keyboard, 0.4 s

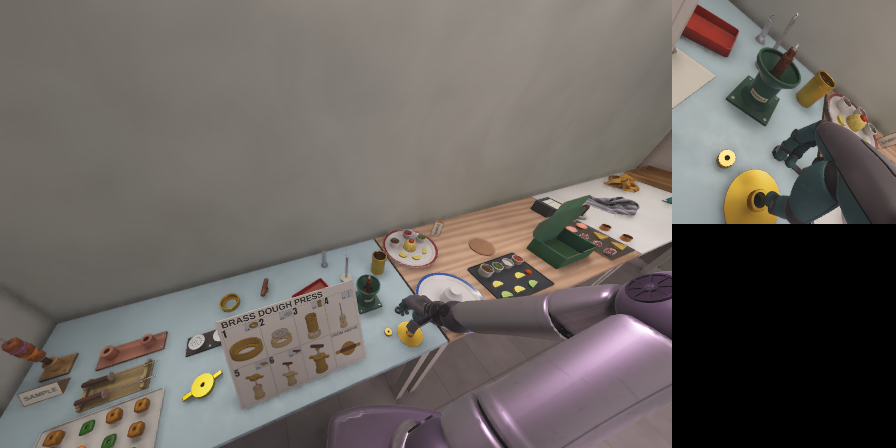R 252 743 390, 0 100 0, -32 0 95, 37, tips 15 21 124, 24 73 126, 6 72 125, -10 40 64, -21 39 57. Base. Camera 826, 0 63 77, 100 0 0

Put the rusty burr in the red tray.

> a46 r65 w43 q11 ring 0 0 1 little 0 0 1
